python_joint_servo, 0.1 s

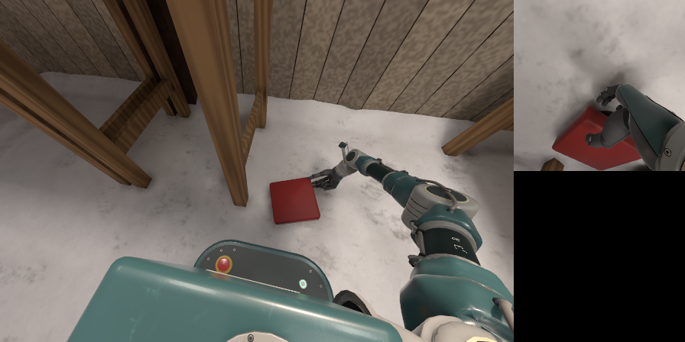R joints 59 34 -96 46 115 -59 73, 553 -170 64, -24 85 -48, 14 -46 -88, 67, tips 15 6 124, 24 88 125, 7 88 125, -10 40 66, -22 39 60. Torso joints 87. Base. Camera 119 12 793, 51 11 -85, 20 -98 0
arm.servo_j([1.030, 0.590, -1.677, 0.803, 2.015, -1.030, 1.272])
arm.gripper.move(0.067)
arm.move_thumb(0.015, 0.006, 0.124)
arm.move_index(0.024, 0.088, 0.125)
arm.move_middle(0.007, 0.088, 0.125)
arm.move_ring(-0.010, 0.040, 0.066)
arm.move_little(-0.022, 0.039, 0.060)
torso.move(0.087)
base.move(0.000, 0.000, 0.000)

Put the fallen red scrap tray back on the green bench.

arm.servo_j([1.031, 0.590, -1.686, 0.853, 1.993, -1.003, 1.323])
arm.move_thumb(0.015, 0.005, 0.124)
arm.move_ring(-0.010, 0.041, 0.066)
arm.move_little(-0.021, 0.039, 0.060)
